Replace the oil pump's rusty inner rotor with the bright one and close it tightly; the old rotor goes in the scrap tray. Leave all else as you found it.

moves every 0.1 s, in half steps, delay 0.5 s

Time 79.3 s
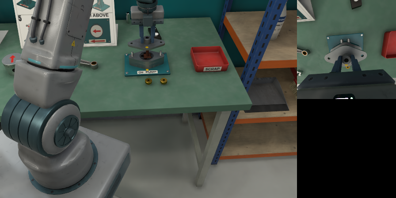C547 R500628443500600500600500506027e474520375

R445492430
R436498417
R434498411
R431500410
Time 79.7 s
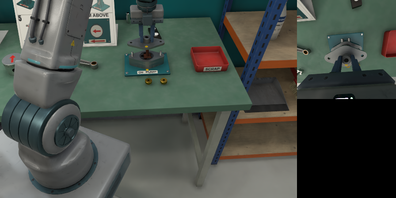C547 R499626441500600500600500506027e473518373

R433508414
R444536427
R459566445
R478590470
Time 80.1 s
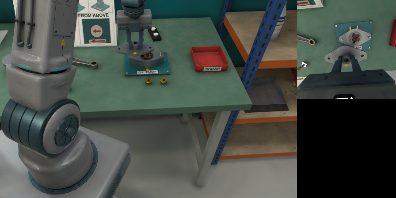C547 R486626425500600500600500506027e466509362

R491594488
R499580498
R500560500
R500540500
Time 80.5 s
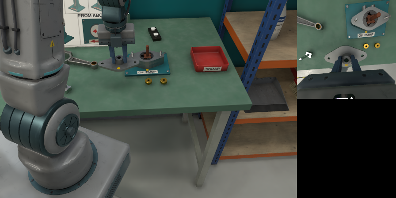C547 R475633410500600500600500506027e461506356

R500528500
hold
R500504500
hold
